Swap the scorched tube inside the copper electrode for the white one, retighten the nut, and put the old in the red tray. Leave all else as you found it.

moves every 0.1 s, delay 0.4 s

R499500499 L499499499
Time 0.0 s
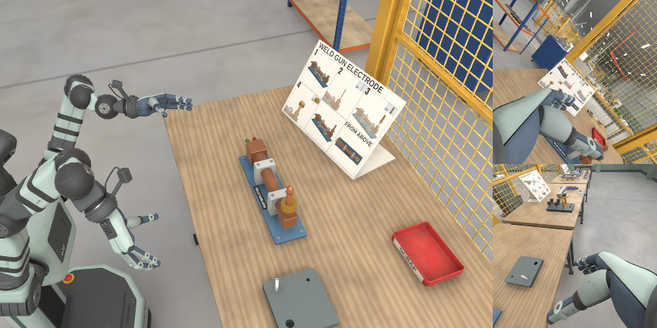C546 R454684372563570533509535407080t513490603i518589604m503589605r489590602e368684388 L452684480583492445444480420081t513510603i518411604m503411605r489410602e363704531

hold
Ri501500500r500491501
Rm501500500r500464495
Ri502500500m502500500r502447473
Rr502457456
Rr502481464
Rr501497482
Rr500499494
Rr500500495
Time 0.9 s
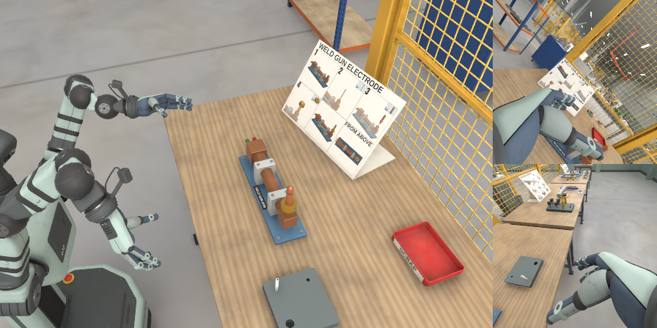C546 R454684372563570533509535407080t513490603i519589604m504589605r489553596e368684388 L452683480583492445444480420081t513510603i518411604m503411605r489410602e363704531

hold
Li501500500r500509501
Lm501500500r500536496
Li502500500m502500500r502553473
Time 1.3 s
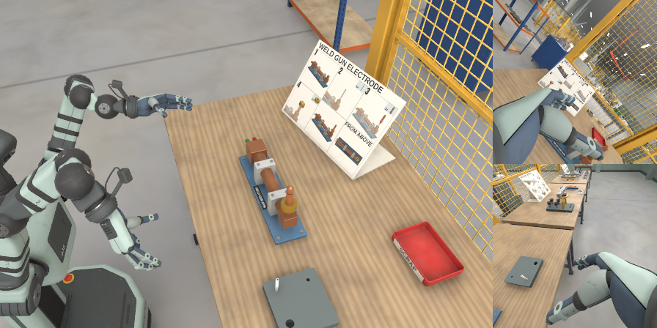C546 R454684372563570533509535407080t513489603i520589604m505589605r492533559e368684388 L452683480583492444444480420081t513510603i518411604m503411605r489410602e363704531

Lr502543457
Lr502520463
hold
Lr500501494
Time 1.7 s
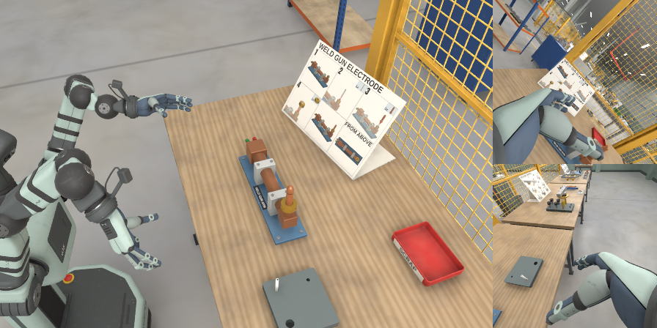C546 R454684372563570533509535407080t513489603i520589604m505589605r491533555e368684388 L452683480583492444444480420081t513510603i518411604m504411605r489424603e363704531

Lr500500496
R499498499 L499498499r500499496
R499495499e501496500 L499495499e501496500
R499491500e500490500 L499490499e501491500
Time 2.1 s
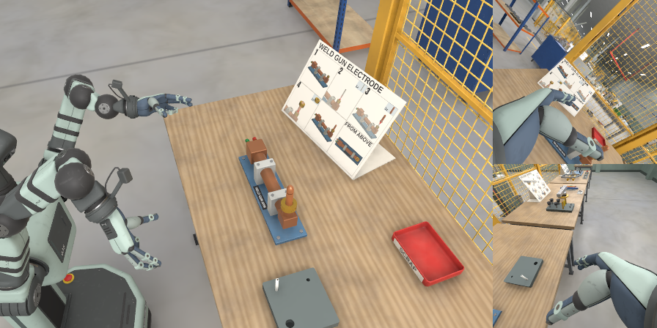C546 R454684372563570533509535407080t513489603i520589604m505589605r491533555e368684388 L452683480583492445444480420081t513511603i520411604m505411605r491467560e363704531

R498486500e500485499 L498486500e500486501
R498482499e501482500 L498482500e500483501
R499478499e503480501 L499478499e501480500
R499474499e504480503 L499474499e501477498
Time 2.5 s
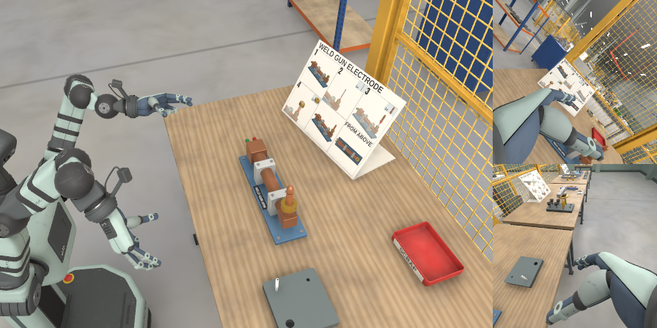C546 R454684372563570533509535407080t513489603i520589604m505589605r491533555e368684389 L452683480583492444444480420081t513511603i520411604m505411605r491466556e363704531

R499472499e505481504 L499472499e500476498
R499475499e504480502 L499475499e500478499
R499478500e502479500 L499478499e501479500
R499479500e500478499 L499479499e501479500
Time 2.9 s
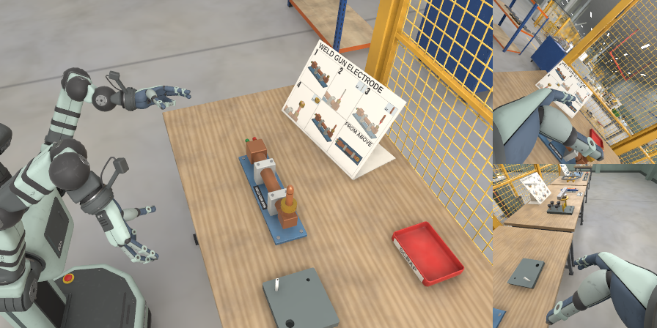C546 R454676372563570533509535407080t513489603i520589604m505589605r491533555e368677389 L452675480583492444444480420081t513511603i520411604m505411605r491466555e363697531

R499478499e501478499 L498478499e501479500
R498478498e501478500 L498477499e501478500
R498477499e502479500 L499477499e500478500
R499478499e501479500 L499478499e500479500
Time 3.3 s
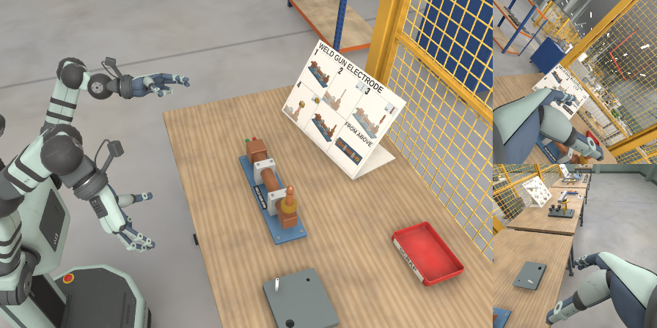C546 R454666372563570533509535407080t513489603i520589604m505589605r491533555e369668390 L452665480583492444444480420081t513511603i520411604m505411605r491466555e363687531

R499478499e502480500 L499478499e501479500
R499479499e501479500 L499479499e501480500
R499480499e501479499 L499479499e501480500
R499479499e501479500 L498478499e501479500
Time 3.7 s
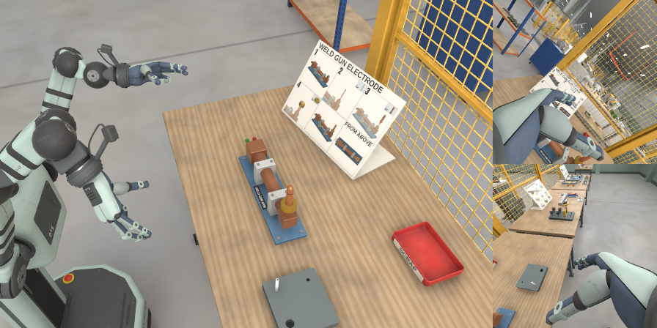C546 R454656372563570533509535407080t513489603i520589604m505589605r491533555e369659390 L452656480583492445444480420081t513511603i520411604m505411605r491466555e363678531

R498478499e501479500 L498478499e500479500
R498478500e502479501 L499478499e500479500
R499478500e502479500 L499477499e501479500
R499478499e502479500 L499477499e501479500
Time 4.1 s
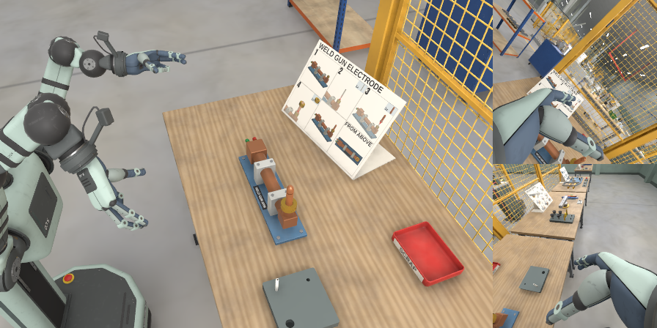C546 R454648372563570533509535407080t513489603i520589604m505589605r491533555e369650389 L452647480583492444444480420081t513511603i520411604m505411605r491466555e363669531

R499478498e501479500 L499478499e501479500
R499479499e501479500 L498479499e501479500
R498479499e501479500 L498478499e501479500
R498478499e501479500 L499478499e501479500
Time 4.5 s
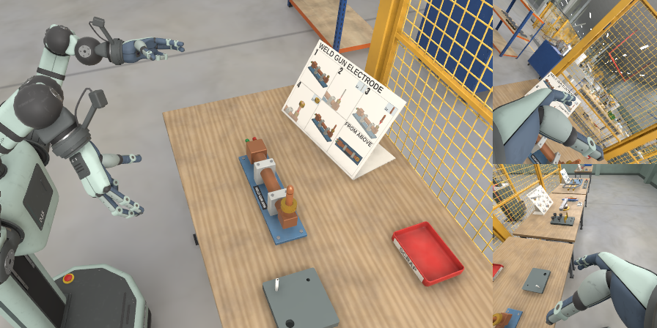C546 R454638373563570533509535407080t513489603i520589604m505589605r491533555e369641390 L452638480583492444444480420081t513511603i520411604m505411605r491466555e363660531

R499478499e502479500 L499478499e501479500
R499479499e501479499 L499479499e501479500
R499480499e501479499 L499479499e500479501
R498481499e499478498 L498481499e501480501
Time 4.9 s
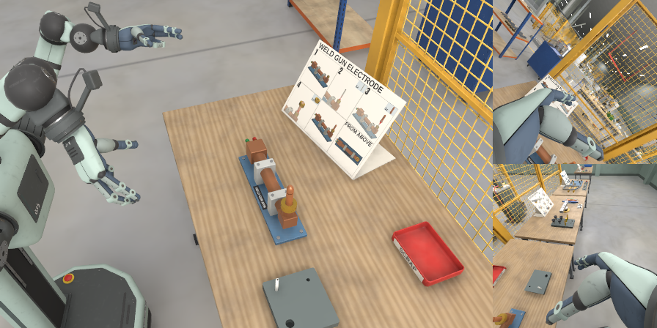C546 R454629372563570533509535407080t513489603i520589604m505589605r491533555e369632390 L452629480583492445444480420081t513511603i520411604m505411605r491466555e363651531

R498484499e497477496 L498484499e501481502
R498489499e498483497 L498488499e501487502
R499494499e501492499 L499493499e501493501
hold
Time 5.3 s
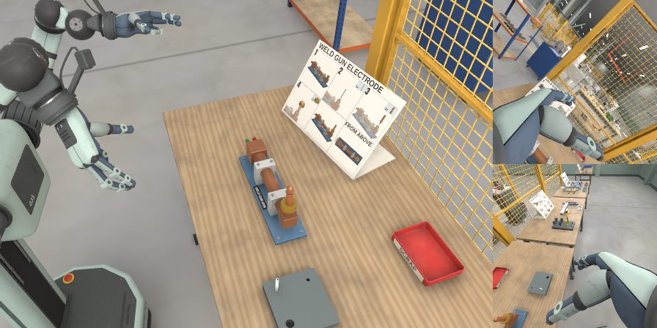C546 R454621372563570533509535407080t513489603i520589604m505589605r491533555e369623389 L453620480583492444444480420081t513511603i520411604m505411605r491466555e363642531

hold
hold
L498498499
hold
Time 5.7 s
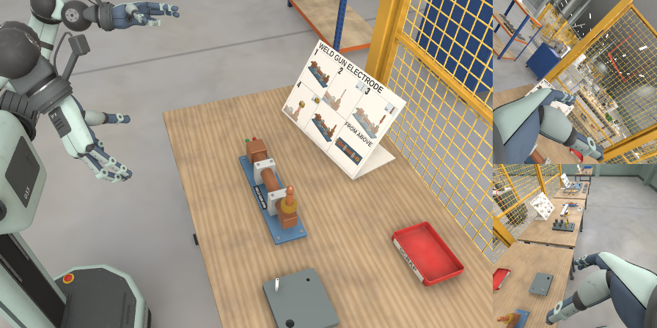C546 R454616372563570533509535407080t513489603i520589604m505589605r491533555e368615388 L452615480583492444444480420081t513511603i520411604m505411605r491466555e363636532

B502500499
B507502495
B516504490
B526507484
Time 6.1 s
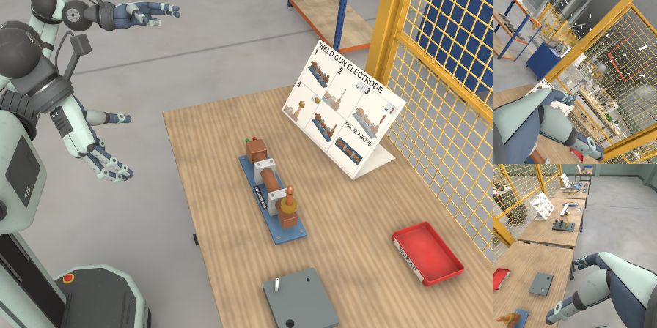C546 R454616372563570533509535407080t513489603i520589604m505589605r491533555e368616388 L453615480583492444444480420081t513511603i520411604m505411605r491466555e363636531

B535509479
B542510474
B548511470
B553512467
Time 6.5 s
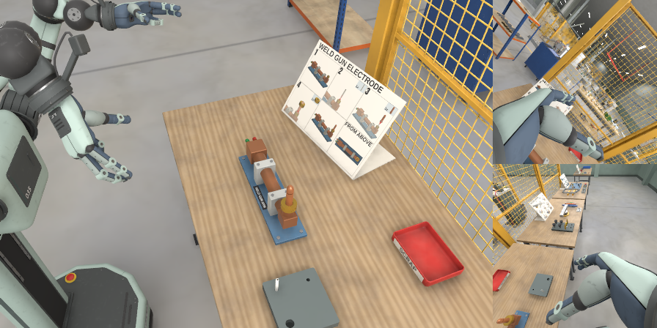C546 R455615371564570532508535407080t513489603i520589604m505589605r491533555e371616389 L455614479582491443443480420081t513511603i520411604m505411605r491466555e367636532

B556513465
B558513464
B558513464
B557513464
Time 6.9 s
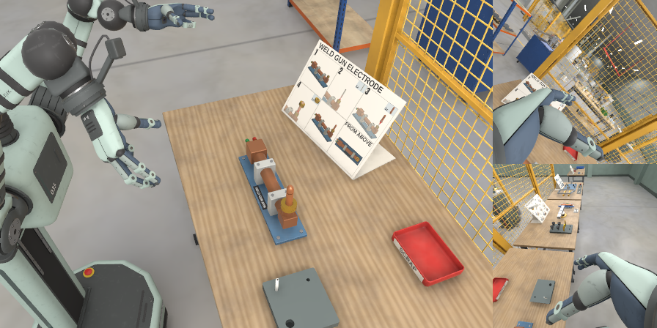C546 R468616368566570527501535406080t513489603i520589604m505589605r491533555e384616391 L476615476578492438437480425081t513511603i520411604m505411605r491466555e391636534

B553512466
B548511470
B542510474
B535509478
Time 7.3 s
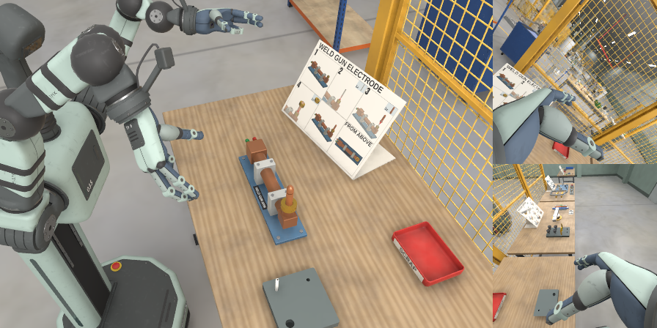C546 R485616361568570520491535407080t513489603i520589604m505589605r491533555e404616392 L504615467571492430430480432081t513511603i520411604m505411605r491466555e426636534

B527507483
B518504489
B508502495
hold
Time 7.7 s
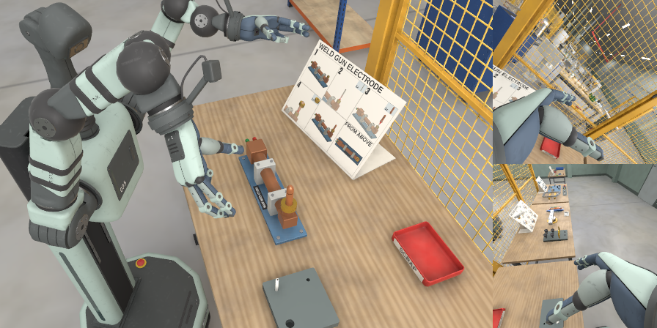C546 R499616353570570514483535408080t513489603i520589604m505589605r491533555e420615392 L528615457564492424424480438081t513511603i520411604m505411605r491466555e455635531

hold
hold
hold
hold
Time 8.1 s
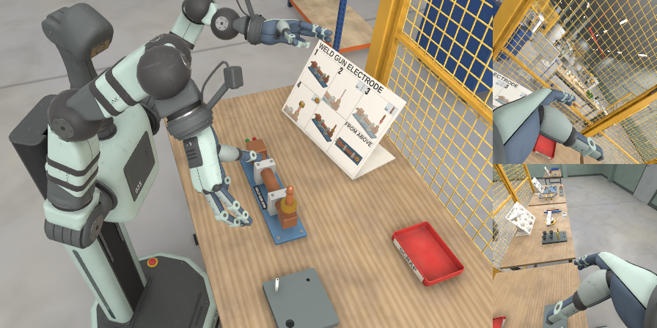C546 R505616349570570511479535409080t513489603i520589604m505589605r491533555e426615391 L537615452561492421422480441081t513511603i520411604m505411605r491466555e467635529

hold
hold
hold
hold
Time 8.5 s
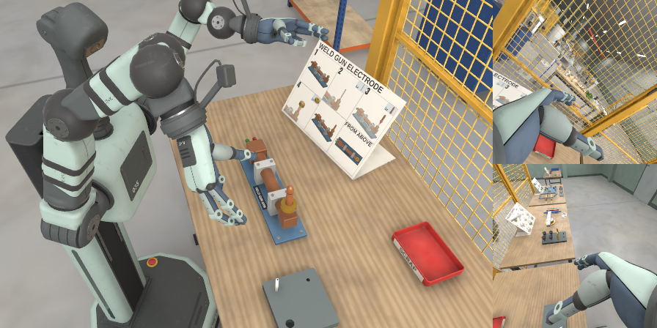C546 R503615350571570511480535409080t513489603i520589604m505589605r491533555e427615391 L535614452561491421422480441081t513511603i520411604m505411605r491466555e466636529

hold
R507515494499497504500t500503501i500495501m500497500 L504514506505505500500t500497501i500505501m500503500
R514531489497493509500t500506501i500491501m500494500 L510529514511510500500t500494501i500509501m500506500
R520543487497491512500t500509501i500489501m500491500 L513538519513513500500t500491501i500511501m500509500
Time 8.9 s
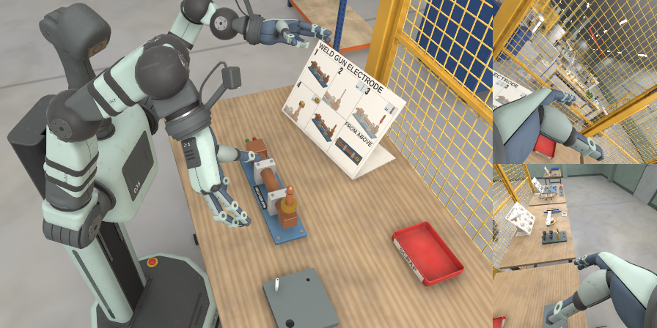C546 R504616349570570511480535409080t513489603i520589604m505589605r491533555e427615391 L536615452561492421422480441081t513511603i520411604m505411605r491466555e467636529

R521547487496490512500t500510500i500490500m500490500 L513538520514514500500t500490500i500510500m500510500
R521550487496489512500t500510500i500491500m500489500 L511538519514515500500t500490500i500509500m500511500
R519550487496487512500t500505500i500496500m500495500 L510536518514515500500t500495500i500504500m500505500
R518551490497486511500t500505500i500497500m500495500 L510537517514514500500t500495500i500503500m500505500
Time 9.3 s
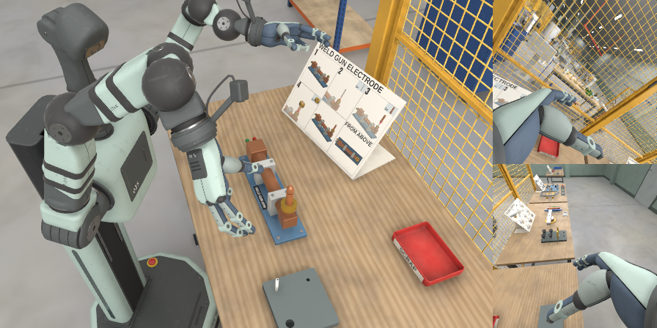C546 R506622347566574513482532407080t513492604i520583605m505587605r491533555e428616389 L537621455556498417418484445080t513508604i520417605m505414605r491466555e467641535

R518553495497486510500t500505500m500498500 L512537517514514499500t500495500m500502500
R517554499497485509500t501518499i500492500m500492499r500501498 L512537517514514499500t501482499i500508500m500508499r500500498
R516554503497484508500t500502500i500499500m500498500r500501500 L512537518514514500500t500498500i500501500m500502500r501500500
R515553508498483506500r500500501 L512537518514514500500r500500501
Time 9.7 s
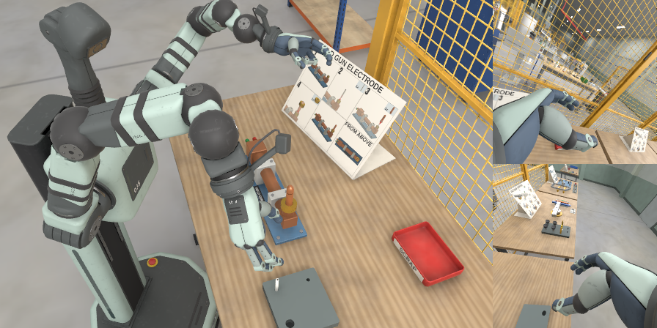C546 R515643342548586518492524403057t513504604i520572606m505575605r491533555e432617380 L543638463538515409408493461057t513496604i520428606m505425605r491466555e467657547

R513553512499482505500 L512537517514514500500
R511552516500481503500 L512537516514514500500
R509551520501480502500 L512537516514514499500
R507548524501480500500 L512537516514513499500
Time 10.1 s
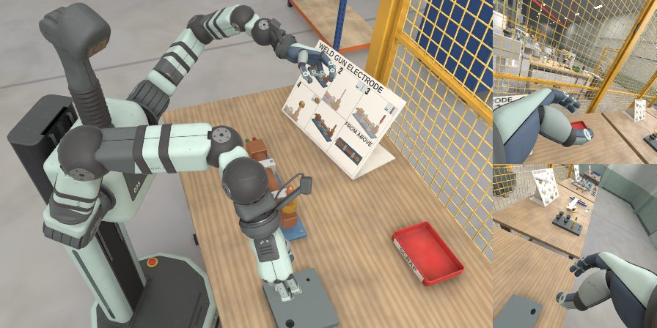C546 R523666342532592523511520403041t513515604i520567606m505569605r491534554e436620372 L548654471519534408402500479041t513485604i520433606m505431605r492466554e465665551

R506545529502481498500 L511536516514513500500
R503541533503481497500 L510533514513512500500
R501538536504481495500 L508527512510510500500
R498532538505482493500 L504516507506506500500
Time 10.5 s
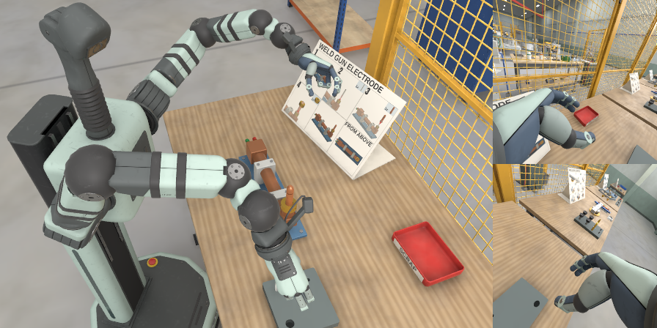C546 R528689349519594529535521409049t513508604i520570606m505571605r491534556e440624364 L553671478501552415400502500049t513492604i520430606m505429605r491466556e467667550

R496526540506483492500
R493520542507484491500
R491514543508485489500
R490508542509486488500
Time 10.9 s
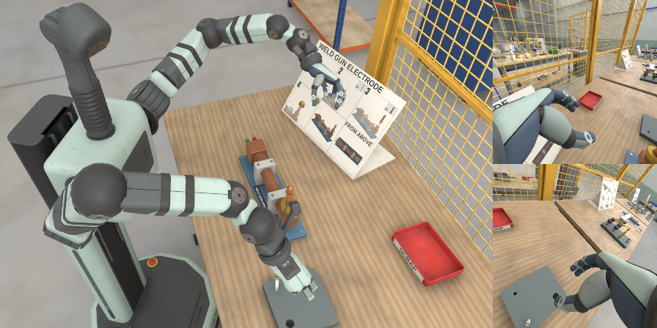C546 R530706363514592536560521423049t513508604i520570606m505571605r491534556e442629358 L558686485487566426401500517049t513492604i520430606m505429605r491466556e472665546

R488503540510488487500
R486496537510490486500
R485492536510492485500
R486492537510494485500
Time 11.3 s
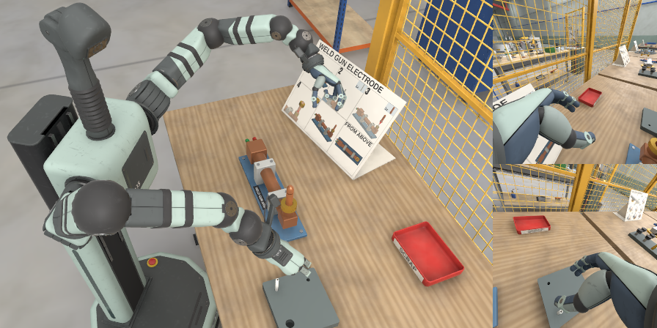C546 R528715382516586548579518441049t513508604i520570606m505571605r491534556e443632352 L558687486486568428402500519049t513492604i520430606m505429605r491466556e473665545

R490497537510495487500
R497506534507496492500
R503513527503498496500
R504510515
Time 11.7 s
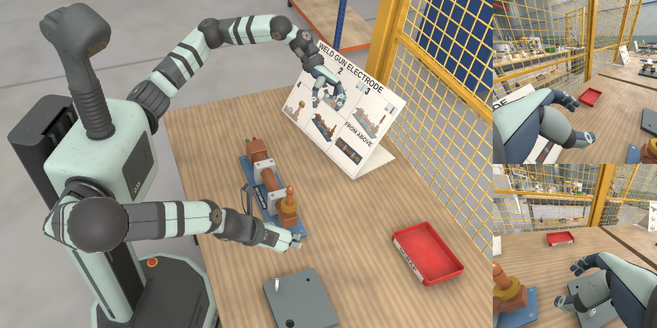C546 R523714399524574562589508456049t513508604i520570606m505571605r491534556e442635347 L558687486486568428402500519049t513492604i520430606m505429605r491466556e473665545

R501504505
hold
hold
hold
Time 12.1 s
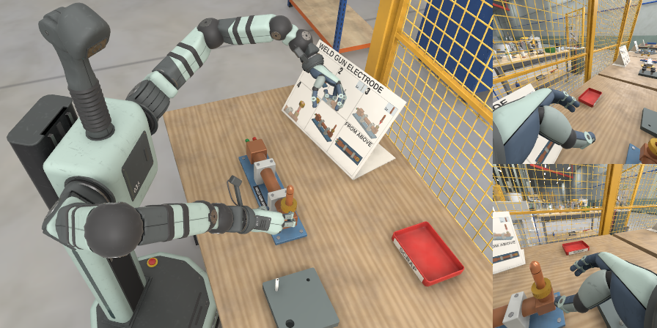C546 R522716413530565570592500461049t513508604i520570606m505571605r491534556e449639349 L558687486486568428402500519049t513492604i520430606m505429605r491466556e473665545

hold
R499499499
hold
hold
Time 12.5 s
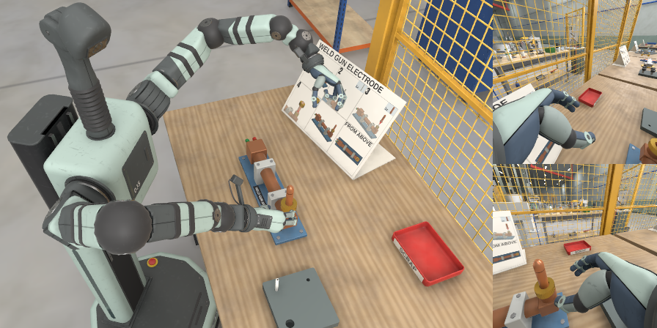C546 R523717414530564571592500461049t513508604i520570606m505571605r491534556e450640350 L558687486486568428402500519049t513492604i520430606m505429605r491466556e473665545

hold
R503506507
R508514515 L498499499
R511519521
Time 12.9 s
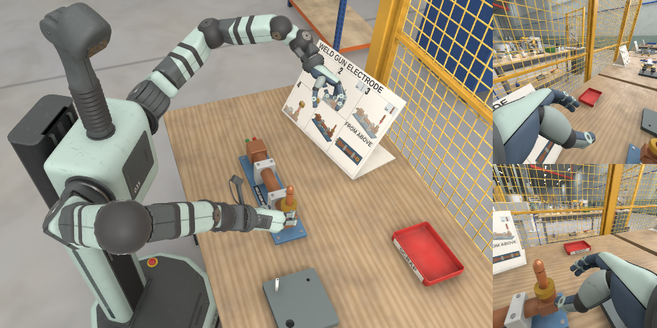C546 R523717414530564570592500461049t513508604i520570606m505571605r491534556e450640350 L558688486486568428402500519049t513492604i520430606m505429605r491466556e473665545

R511520522
R510518521
R508516518
R506513514
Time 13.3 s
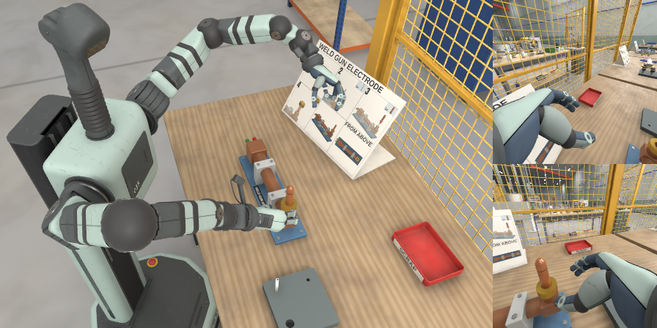C546 R524719417530564571592500461049t513508604i520570606m505571605r491534556e454642353 L558687486486568428402500519049t513492604i520430606m505429605r491466556e473665545

R505510510
R502505505
R500501502
hold
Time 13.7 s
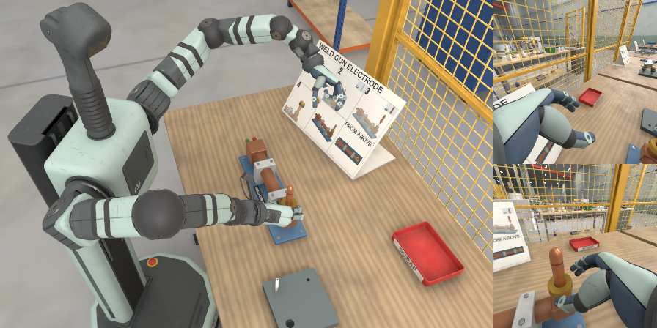C546 R529728426530564570592500461049t513508604i520570606m505571605r491534556e463647361 L558688486486568428402500519049t513492604i520430606m505429605r491466556e473665545

hold
hold
hold
R498499499t500504500i500497500m500497500
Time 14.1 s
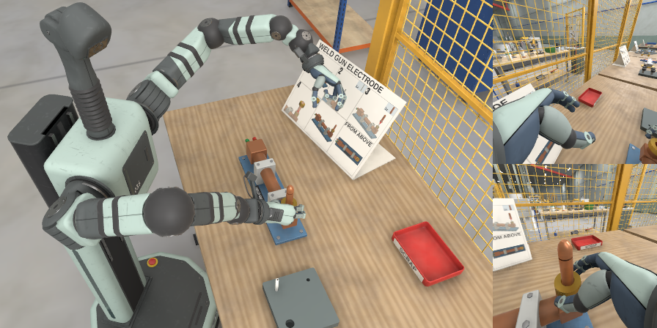C546 R531731429530564571592500461049t513508604i520570606m505571605r491534556e466650364 L558687486486568428402500519049t513492604i520430606m505429605r491466556e473665545

R497499498t500507500i500493500m500493500
Rt500510500i500490500m500490500
Rt500503500i500499500m500499500
Rt501518497i499493499m500495498r500500498
R499500500t503535488i498485496m500486495
R500500499500493500500t505544481i498478494m499480493r500500497
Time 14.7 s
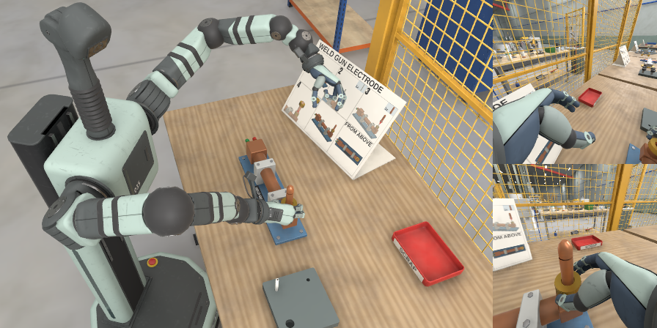C546 R530730429530564571592500461041t513512605i520566606m505566605r491534556e466649364 L558687486486568428402500519049t513492604i520430606m505429605r491466556e473665545

R501500499500485500500m499481493
R502499499501481500500t505544479i498474492m499477492r500500498
R502499499501480500500r500500498
R502499499501480500500t504543480i498476493m501479493r500500498
R501499499501480500500t504539483i498479494m501482494r500500498
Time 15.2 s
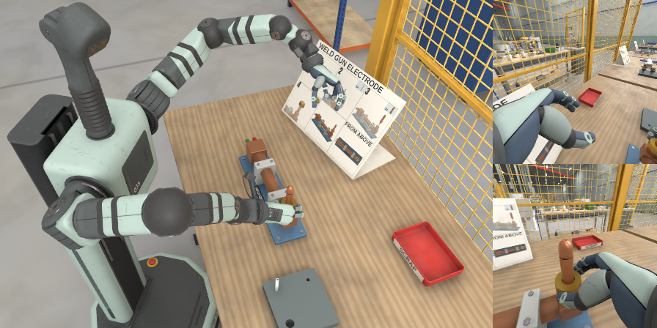C546 R530731429527565571593500464036t513515604i519565605m505564605r491534554e466650363 L558687486486568428402500519049t513492604i520430606m505429605r491466556e473665545

R501499500500480500500t503534488i498483496m501485496r500500498
R501499500500481500500t502529491i498485497m500487497r500501498
R501499500501481500500t502526492i498487497m501489497r500501498
R501499500501482500500t501524494i498488498m501490498
